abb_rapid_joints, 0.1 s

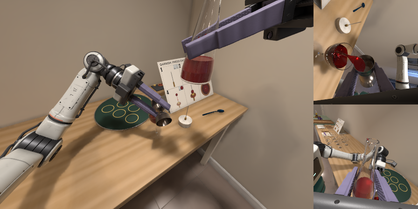R joints 82 37 -26 105 -63 85 -9, 382 -50 389, 4 91 -42, 100 -4 0, 48. L joints 61 23 -33 93 -74 93 53, 436 -2 185, -23 -82 -53, -6 -53 84, 44. Torso joints 235. Base. Head 3 36. Camera 157 4 419, 80 4 -59, 4 -100 0
T_ROB_R: MoveAbsJ [81.6,37.0,-25.6,105.1,-62.7,84.9,-8.6], vmax, fine, tool0;
T_ROB_R: g_MoveTo 47.7;
T_ROB_L: MoveAbsJ [61.3,23.4,-32.7,92.5,-73.9,93.3,52.6], vmax, fine, tool0;
T_ROB_L: g_MoveTo 43.7;
Set_torso [234.6];
Set_base [0.0,0.0,0.0];
Set_head [2.6,36.5];

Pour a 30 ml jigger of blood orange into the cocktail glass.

T_ROB_R: MoveAbsJ [81.7,37.0,-25.6,105.1,-62.7,84.9,-8.6], vmax, fine, tool0;
T_ROB_R: g_MoveTo 37.7;
T_ROB_L: MoveAbsJ [60.1,21.9,-32.1,86.0,-68.5,94.5,55.1], vmax, fine, tool0;
T_ROB_L: g_MoveTo 33.9;
